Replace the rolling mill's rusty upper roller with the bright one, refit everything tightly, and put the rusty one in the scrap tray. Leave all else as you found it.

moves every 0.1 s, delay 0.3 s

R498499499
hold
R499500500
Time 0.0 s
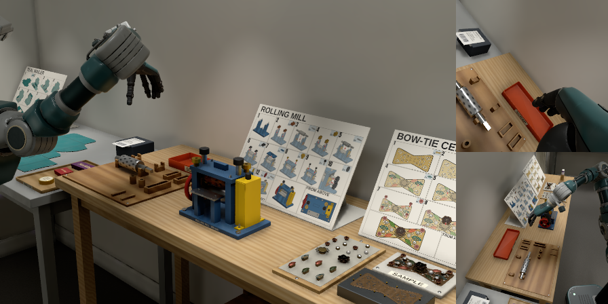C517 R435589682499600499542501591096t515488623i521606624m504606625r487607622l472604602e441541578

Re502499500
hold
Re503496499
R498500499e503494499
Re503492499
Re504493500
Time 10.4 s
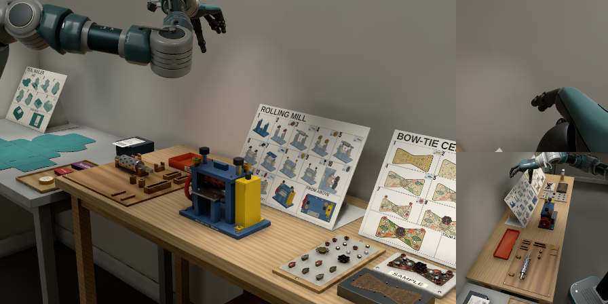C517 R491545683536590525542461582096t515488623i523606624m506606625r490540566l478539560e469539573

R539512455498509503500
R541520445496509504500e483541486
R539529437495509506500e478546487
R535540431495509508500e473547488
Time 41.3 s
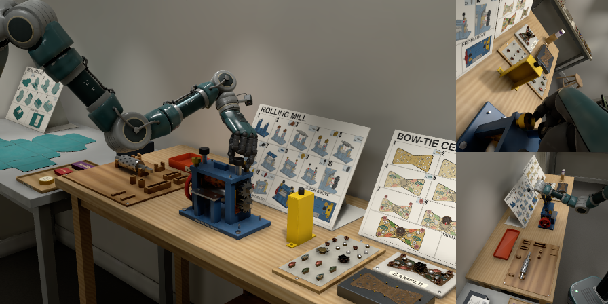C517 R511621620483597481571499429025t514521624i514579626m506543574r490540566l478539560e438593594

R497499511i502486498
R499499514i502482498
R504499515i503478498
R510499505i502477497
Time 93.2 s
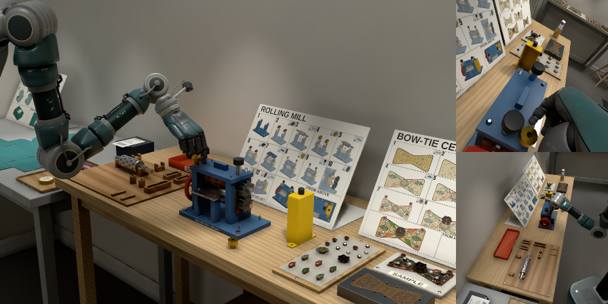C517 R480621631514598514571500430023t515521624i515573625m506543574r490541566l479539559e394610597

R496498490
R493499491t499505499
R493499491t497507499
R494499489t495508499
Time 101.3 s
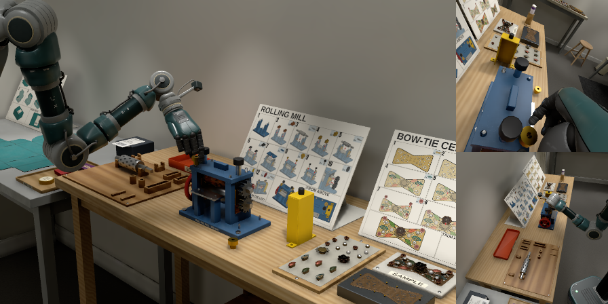C517 R480621631518598509547500412022t515521625i515573625m506543574r490541566l479539559e395608607

R499499500500516500500e500490528
R498500500500510500500
hold
hold
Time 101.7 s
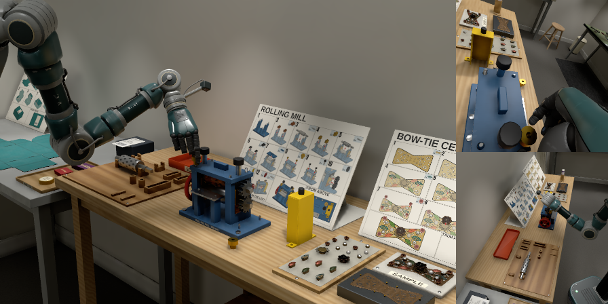C517 R480620631520598504522499402022t515521625i515573625m506543574r490541566l479539559e397605616

hold
Rt500504500i500497500
Rt500506500i500495500
hold
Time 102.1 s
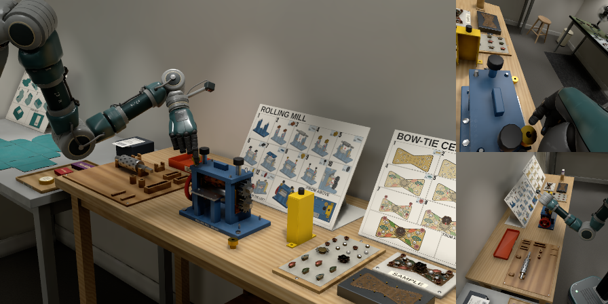C517 R480620631520598502513499401022t515521625i515573625m506543574r490541566l479539559e397604620

Rt500505500i500495500
Rt500505500i500495500
Rt500505500i500495500
Rt500500499i500495500
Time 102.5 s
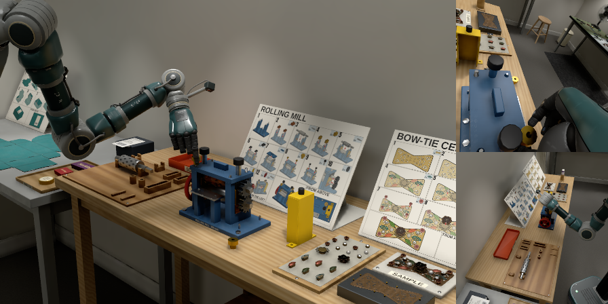C517 R480620631520598502513499401015t515526625i515569625m506543574r490541566l479539559e397604620

Rt500507498i500493498m500500499r500500499
Rt501515495i502486495m500500497r500500497l500500498
Rt502521493i503481493l501500497
Rm500500497r500500497
R499498499t502520494m500500497r500500497l501501497e498497505
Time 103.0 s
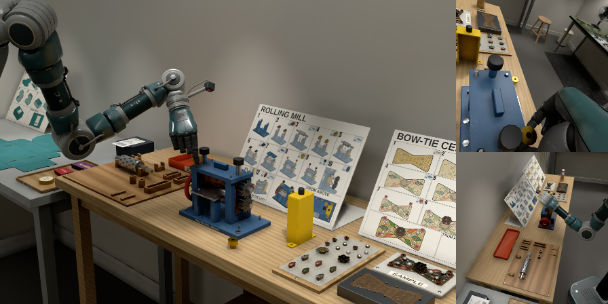C517 R480620631520598502513499401010t515528624i515564626m506543574r490541565l479539559e397604620

R499497499m500500497r500500497e497496508
Rm500500497r500500497l500500498e499498506
Rm500500497r500501497l500500498
hold
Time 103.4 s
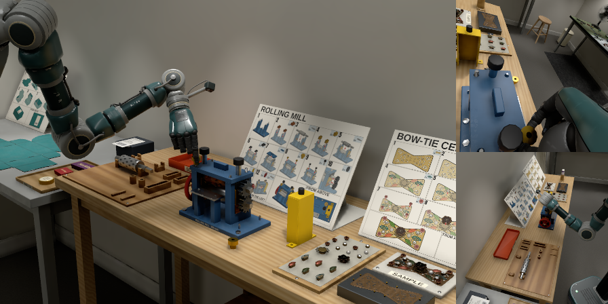C517 R480620631520598502513499401009t515530624i515564625m506543569r490541561l479539555e396603621

Rm500500497r500501498l500501498
R498498499500499500500
R498497499500493500500m500501498r499501498
R499497498500486500500
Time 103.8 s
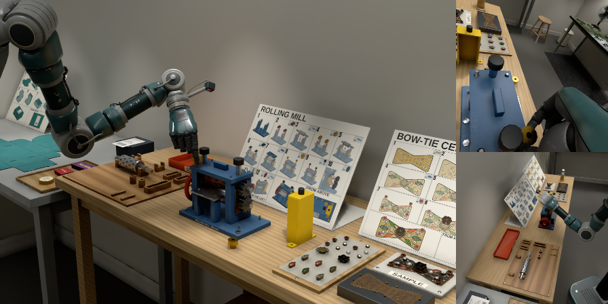C517 R480620631520598502513499401009t515530624i515564625m506543566r490541558l479540553e396603622

R499497498500482499500m500501499r500501499l500501499
R499497498500481499500
R499497498500481500500
R499497498501482500500
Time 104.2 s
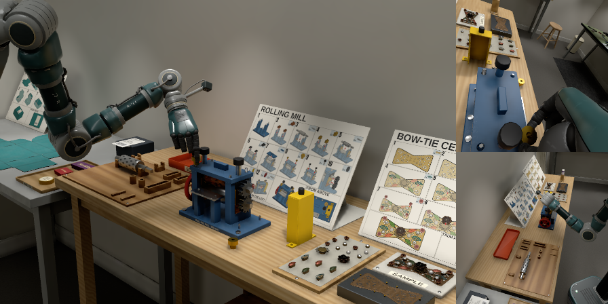C517 R480620631519598504527499404009t515530624i515564625m507544564r490542556l479540552e394604620

R500497498501482500500
R499497498500482500500
R499497499500482499500e500505478
R500497499500482499500
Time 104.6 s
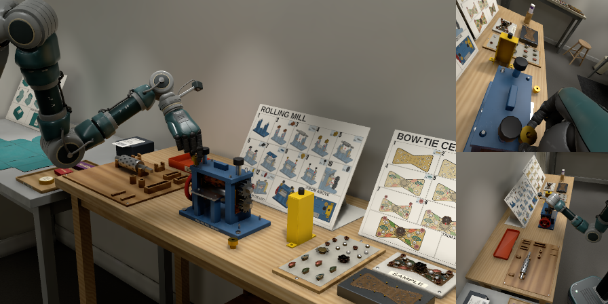C517 R480620631517598510552500414010t515530624i515564625m507545563r490543556l478541551e391607612

R500497498501481500500
R500497498501481500500
R500497499500482500500
R500497499500482499500
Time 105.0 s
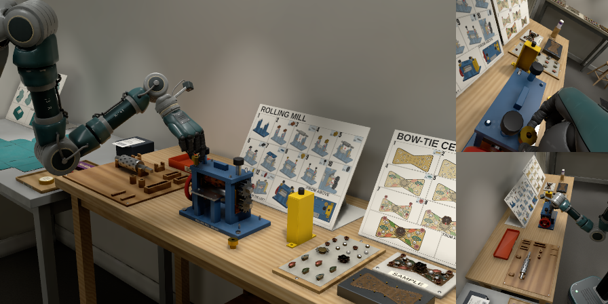C517 R480620631514598514573499431010t515530624i515564625m507545563r490543556l478541551e390609603

R500496499501482499500e510501470
R500496499501482500500e517500462
R501497499500482500500e521497460
R500496499500482500500e520495461
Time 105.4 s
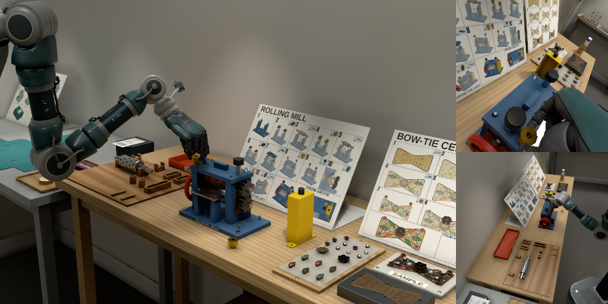C517 R480620631509598517589500454010t515530624i515564625m507545563r490543556l478541551e390611595

R499498499500486500500e515495470
R499500499501491500500e510496480
R499501499500494500500
R499500499500495500500e508496487
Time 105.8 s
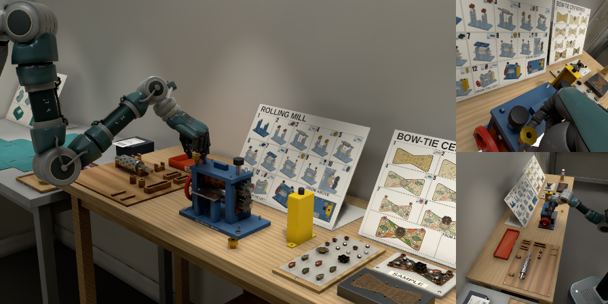C517 R480619631505598519598500478010t515530624i515564625m507545563r490543556l478541551e397610578

R499500500500494500500e509495486
R499499499500494500500
Re506497493
R499499500
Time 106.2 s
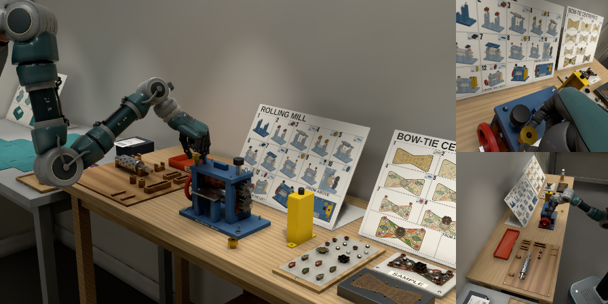C517 R480619631503598520599500488010t515530624i515564625m507545563r490543556l478541551e400608571

hold
hold
hold
hold
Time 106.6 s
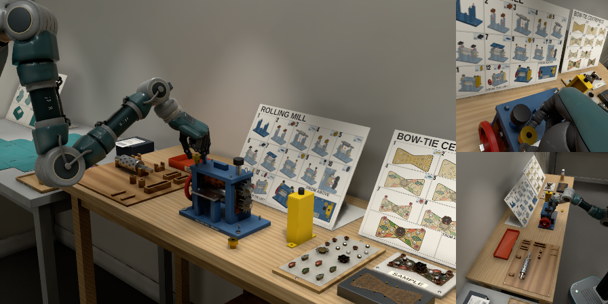C517 R480620631502598520600500492010t515530624i515564625m507545563r490543556l478541551e402607567

R500500500
hold
hold
hold
R499498500e505498497
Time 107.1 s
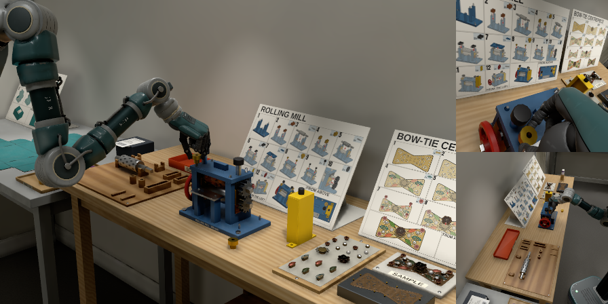C517 R480620631502598520600500492010t515530624i515564625m507545563r490543556l478541551e402607567

R499496500e508497494
Re507497495
hold
R498499500
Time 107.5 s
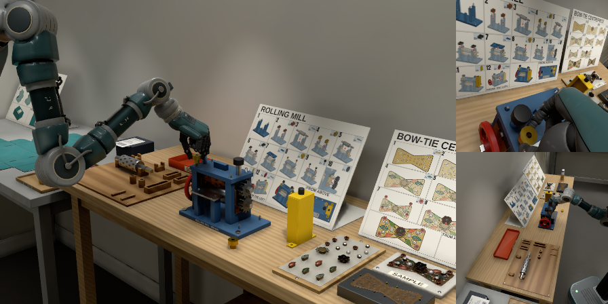C517 R480620631502598520600500492010t515530624i515564625m507545563r490543556l478541551e403607567

hold
hold
hold
R496491499
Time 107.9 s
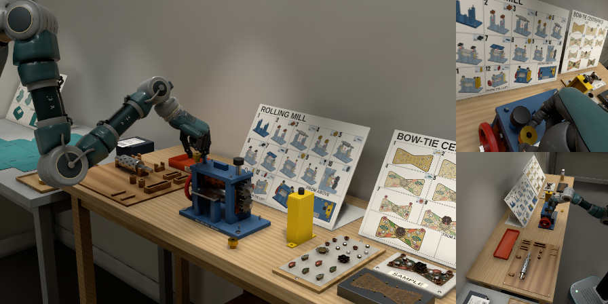C517 R480619631502598520600500492010t515530624i515564625m507545563r490543556l478541551e404606566

R491484499
R477487502e500498492
R463497505500499500500e500493476
R454509507500496500500e497489467
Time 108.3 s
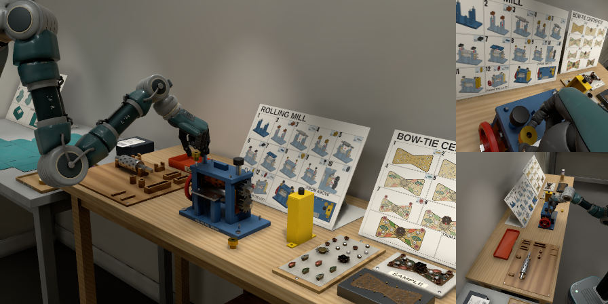C517 R479617631502598520600500492010t515530624i515564625m507545563r490543556l478541551e405606566

R454518507500492500500e497486464
R463526506500487501500e494486466
R474530504500483501500e493486470
R483532503500482501500e495486473
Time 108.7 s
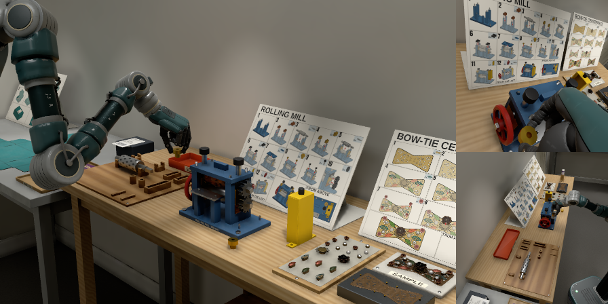C517 R464617633501598520600499496010t515530624i515564625m507545563r490543556l478541551e404604558

R487531502500481500500e501486476
R489530502500481500500e505485478
R490531502501481500500e509486482
R490533502501482500500e510487486
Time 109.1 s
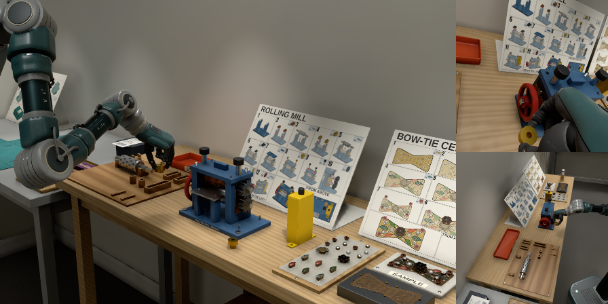C517 R453630635496598519598501519010t515530624i515564625m507545563r490543556l478541551e401598545

R491535501500484500500e510491491
R494533501500490500500e506496498
R497529501
R499522501
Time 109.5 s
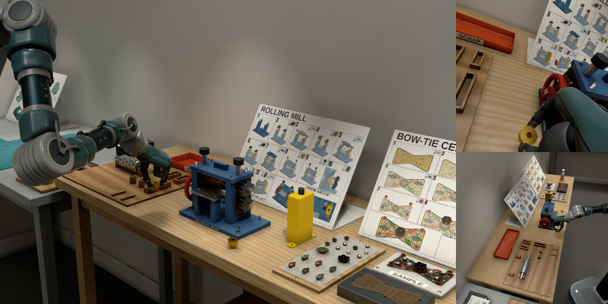C517 R449644635490598518589501545010t515530624i515564625m507545563r490543556l478541551e404592537

R499515501500500500500
R499507501
R499502500
hold
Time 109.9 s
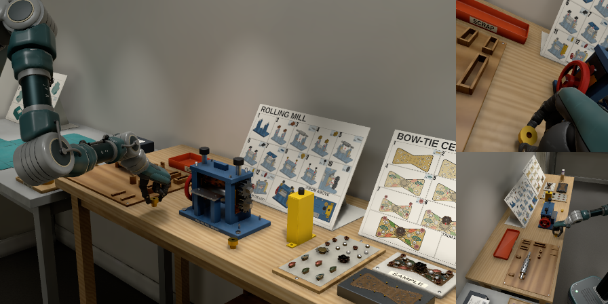C517 R448656635489598517586501550010t515530624i515564625m507545563r490543556l478541551e404592537

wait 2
R500501501
R500503501
R499504501
R499504500
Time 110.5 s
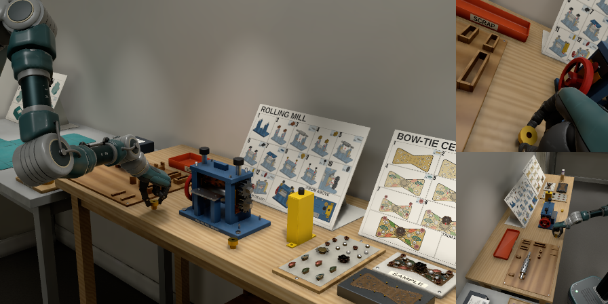C517 R448657635489598517586501550010t515530624i515564625m507545563r490543556l478541551e404593538

R499504500
R499504500
R499500500
hold
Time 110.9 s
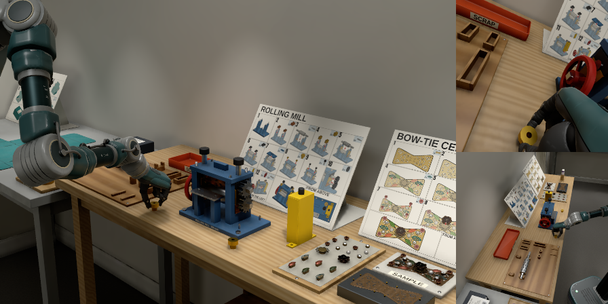C517 R448659635489598517586501550010t515530624i515564625m507545563r490543556l478541551e403593538

hold
hold
hold
hold
